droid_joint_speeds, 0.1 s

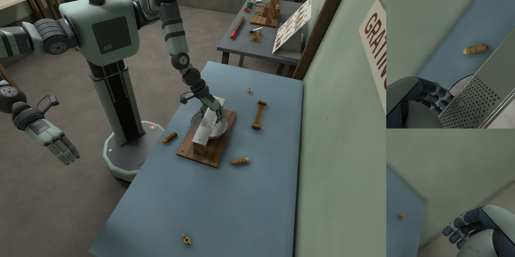R joints 152 75 27 110 25 5 -73, 560 -349 266, 39 11 -91, 88 23 41, 35, tips 12 15 104, 18 63 105, 3 63 105, -11 64 102. L joints 125 -12 9 94 25 -2 37, 584 161 101, -1 -1 -100, -87 -49 2, 53, tips 12 -6 105, 17 -71 106, 3 -72 105, -11 -72 102. Torso joints 741. Base. Camera 1022 -303 751, -51 43 -75, 63 77 1

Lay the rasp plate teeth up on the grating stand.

[-0.01, -0.01, 0.00, 0.00, -0.01, 0.00, 0.01, 0.57, 0.000, 0.000, 0.000, 0.000, 0.000, 0.000, 0.000, 0.000, 0.000, 0.000, 0.000, 0.000, -0.01, 0.05, -0.04, 0.02, -0.03, 0.04, -0.03, 0.52, 0.000, 0.000, 0.000, 0.000, 0.000, 0.000, 0.000, 0.000, 0.000, 0.000, 0.000, 0.000, 0.000, 0.000, 0.000, 0.00]
